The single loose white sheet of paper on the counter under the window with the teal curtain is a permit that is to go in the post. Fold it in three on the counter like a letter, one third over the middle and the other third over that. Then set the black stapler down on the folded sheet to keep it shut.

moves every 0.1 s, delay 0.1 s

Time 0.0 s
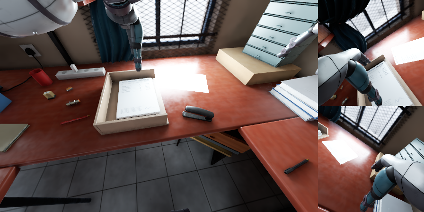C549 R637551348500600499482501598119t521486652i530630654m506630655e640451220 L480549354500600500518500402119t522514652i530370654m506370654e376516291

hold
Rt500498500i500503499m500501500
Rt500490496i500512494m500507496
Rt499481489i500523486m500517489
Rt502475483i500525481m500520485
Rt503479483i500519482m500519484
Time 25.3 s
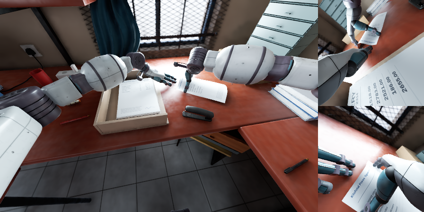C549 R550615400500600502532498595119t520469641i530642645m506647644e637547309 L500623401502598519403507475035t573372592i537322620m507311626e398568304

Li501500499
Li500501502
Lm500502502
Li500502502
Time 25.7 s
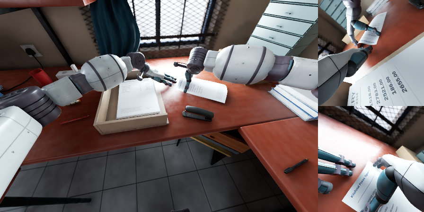C549 R550615400500600502532498595119t520469641i530642645m506647644e637547309 L500623401502598519403507475036t573372592i538322619m506310625e398568304

Li500504504m501502502
Lm501500500
Li500501501m501500500
hold
hold
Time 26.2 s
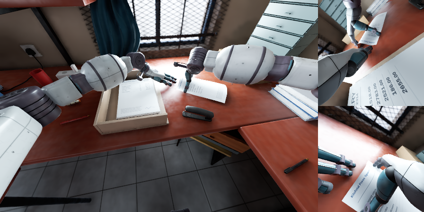C549 R550615400500600502532498595119t520469641i530642645m506647644e637547309 L500623401502598519403507475035t573372592i538323620m506310626e398568304

Li500501501m501501500
hold
Lm501501501
L503501502m500502502
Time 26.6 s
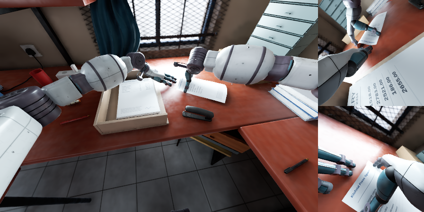C549 R550615400500600502532498595119t520469641i530642645m506647644e637547309 L500623401502598518403507475035t573372592i538323619m506310625e398568304

L508500503
L515498504499500502500
L519497504
L521497500
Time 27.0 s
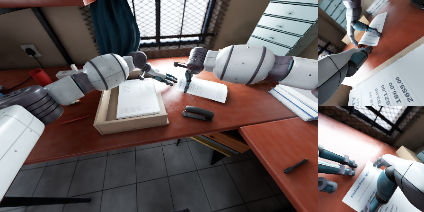C549 R550615400500600502532498595119t520469641i530642645m506647644e637547309 L503622402501598518403506475034t573372592i538323620m506312626e401567305

L521499496i500499499m500499500
L518500495m500499499e507496504
L516501495m500499499
L512502496
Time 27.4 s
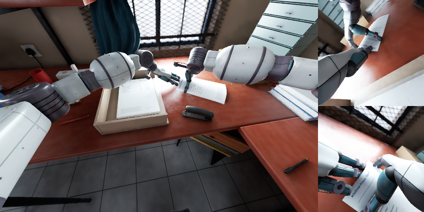C549 R550615400500600502532498595119t520469641i530642645m506647644e637547309 L511621400500598518403505475035t573372592i538323620m506311626e405566308

L509503496
L505502499
hold
hold
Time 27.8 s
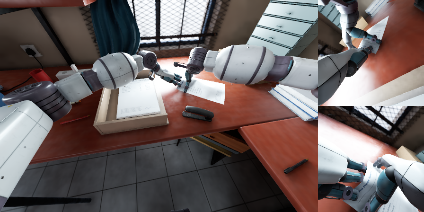C549 R550615400500600502532498595119t520469641i530642645m506647644e637547309 L515621399500598518403505475035t573372592i537323619m506311626e406566309

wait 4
L500503502
hold
L501502501
L501501501
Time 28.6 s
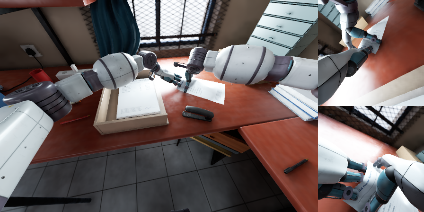C549 R550615400500600502532498595119t520469641i530642645m506647644e637547309 L515622399500598518403505475035t573372592i537323619m506311626e407566309

hold
hold
Rt502498500i500502499m500499500
R502512500t502493496i500509494m500505496
R501513500t501490492i500514488m500507493
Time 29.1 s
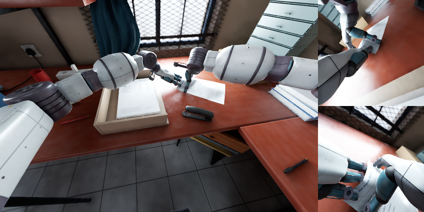C549 R550615400500600502532498595119t520468641i530643645m506648643e637547309 L515622399500598518403505475035t573372592i537323619m506311626e407566309

R501512500t501493493i500514488m500507493
R500511500t501497495i500510490m500508493
Rt501498496i500506494m500508494
Rt501499496
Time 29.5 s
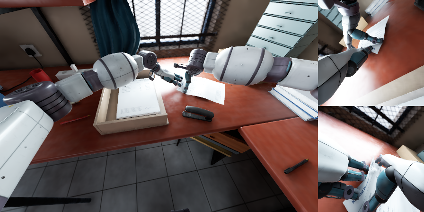C549 R550617400500600501532499595119t521458632i530659631m506657634e636547309 L515622399500598518403505475035t573372592i537323619m506311626e407566308

R501503500i500499501m499505497
R501494500t501498497
R501483500i500498503
R506472496501499500500t502497497m500501500
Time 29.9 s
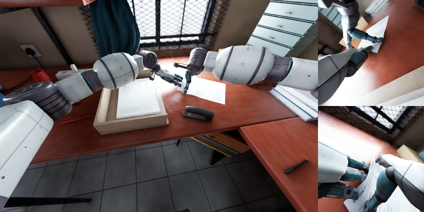C549 R550616399500600500532500595119t520459632i529659631m505661631e636547308 L515622398500598518403504475035t573372592i537323619m506311626e407566308

R513466490501498499500t502498499m500498503e514485488
R517474488501493499500m500497503
R514488489501487498500
R514500490501482497500
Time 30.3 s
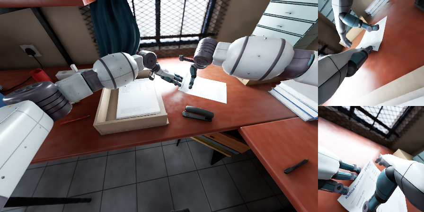C549 R554605397501600502528498596119t521458631i529659633m505660633e642543304 L515622399500598518403505475035t573372592i537323619m506311626e407566308

R517503488501481497500
R521504485501481497500
R523503482501482498500
R524503482501482498500
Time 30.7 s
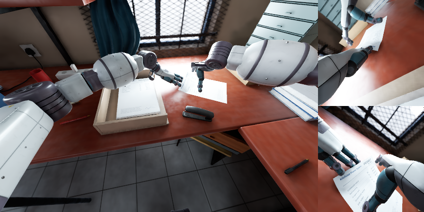C549 R562606391505600505499495600119t521457631i529658633m505659633e651542294 L515622398500598518403505475035t573372592i537323619m506311626e406566308

R525504482501482498500
R525505482500481497500
R524505482500481497500
R524504482501482498500
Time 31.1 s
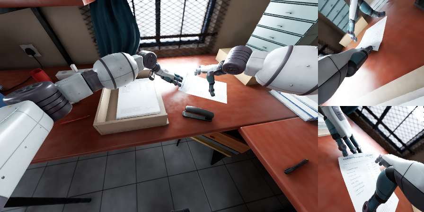C549 R572607383508599508472495596119t521457631i530658633m505659633e660542280 L515622398500598518403505475035t573372592i537323619m506311626e406566308

R524504482501482498500
R525504482500481497500
R524504482500481497500
R522504484500483498500
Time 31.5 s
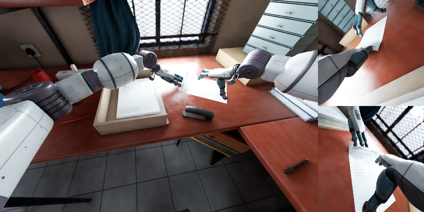C549 R582609376510599512448495585119t521457631i530658633m505659633e667541266 L515622398500598518403505475035t573372592i537323619m506311626e406566308

R519503486501486499500
R515502489500489499500
R511502492500492499500
R506502496500495499500
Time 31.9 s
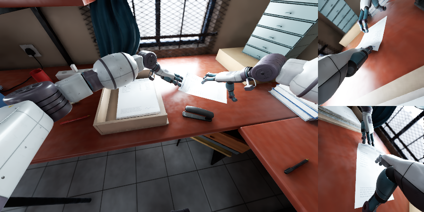C549 R589610371509598515433495574119t521457631i530658633m505659633e671540256 L515622398500598518403505475035t573372592i537323619m506311626e406566308

R503501499
R501500500
hold
hold
Rt511507506i501501499
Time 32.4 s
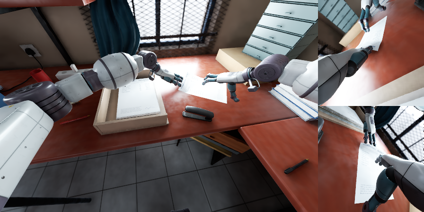C549 R590610370509598516430495572119t521457631i529658633m505659633e671539255 L515622398500598518403505475035t573372592i537323619m506311626e407566308

Rt548536513i503507496m501506501
Rt576576503i506514491m501518499
Rt571611477i506515490m501527493
Rt525623454i505509494m500522492
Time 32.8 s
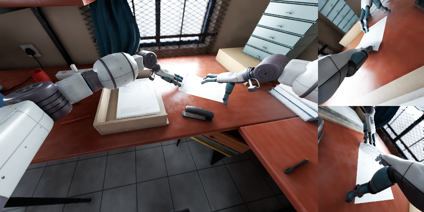C549 R590610370509598516430495572119t585507642i534669626m506673633e671539255 L515622398500598518403505475035t573372592i537323619m506311626e407566308

Rt481599453i502504496m500510495
Rt466556474i501502497m500502499
Rt476521493m500501500
Rt487506501
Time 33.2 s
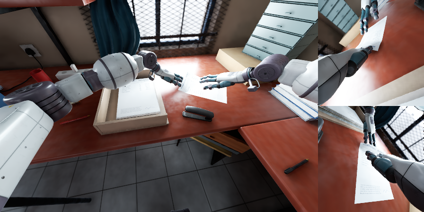C549 R590610370509598515430495572039t583623592i537676620m506689626e671539255 L515622398500598518403505475035t573372592i537323619m506311626e407566308

R502508504499498500500t492503502
R505519510499497501500t494503499
R506529511500497501500t497502499m500499500
R504533508t501500499
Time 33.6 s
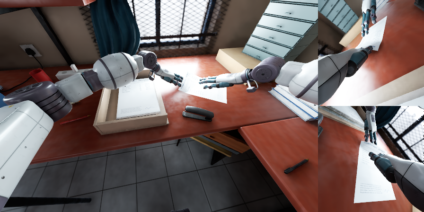C549 R591615373508599515429495570036t574627593i537677619m506690626e671540256 L515622398500598518403505475035t573372592i537323619m506311626e407566308

R502526503t500500499
R500514500
R501506499t499501500
Ri501499502m501498503
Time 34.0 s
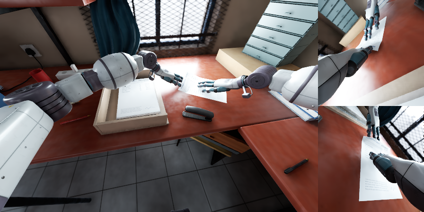C549 R592623374507598517428493569037t573627592i537678617m505691623e670542259 L515622399500598518403505475035t573372592i537323619m506311626e407566308

Ri501499503
R500503500498500498500m501497504
Ri501497504m501496505
hold
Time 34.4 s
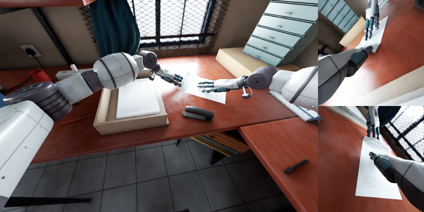C549 R592623374506598517428493569038t573628592i537680617m506692623e670542258 L515622399500598518403505475035t573372592i537323619m506311626e407566308

hold
R502504499m502496505
R502505499i501497503
R502505499i501496504m502495505 L500500503500503500500
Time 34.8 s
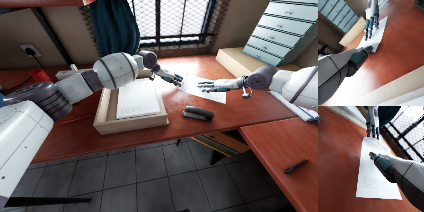C549 R592623374506598517428492569037t573628592i538679618m506691624e670542258 L515622399500598518403505475035t573372592i537323619m506311626e407566308

Ri500496504 L500500507500507500500
Ri500496504 L501501513500511500500
Rm501495506 L502500516500514500500
Ri500496504 L502499517500515500500
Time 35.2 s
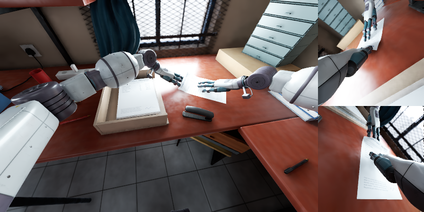C549 R592623375506598517428492569036t573628592i538678618m506690625e670542258 L515622402502598518401505486035t573372592i537323619m506311626e410567309

L502500515500514500500
Rm501495506 L501501512500511500500
Ri500497504 L501501509500508500500
Rm501494506 L500500506e509496504
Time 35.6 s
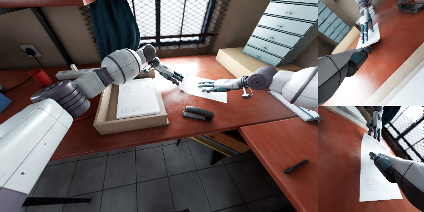C549 R592623374506598518428492569036t573628592i538677619m506690625e670542258 L516621407506598517400506505035t573372592i537323619m506311626e420568312

Le504495503
L500500501500500501500
hold
hold
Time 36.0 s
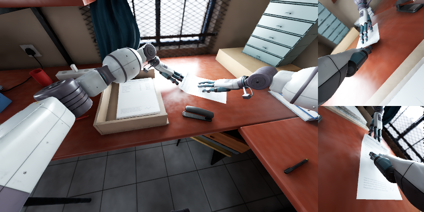C549 R592622374506598518428492569035t573628592i538677619m506689626e670542258 L516621408506598517400505507035t573372592i537323619m506311626e423567314

hold
R502506499
L503498499
L509494497
L516489494500500501500
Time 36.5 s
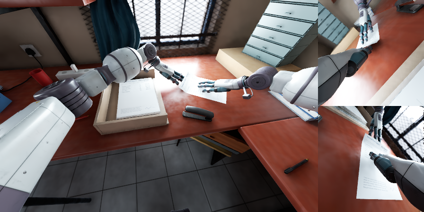C549 R592623374505598518428491569036t573628592i538677619m506690625e671542258 L517620408506598517400505507035t573372592i537323619m506311626e423567314

L521486492501500502500
L524485489501499503500
L524487488501497503500e503486504
Rm502495506 L525488487501496503500e503485504
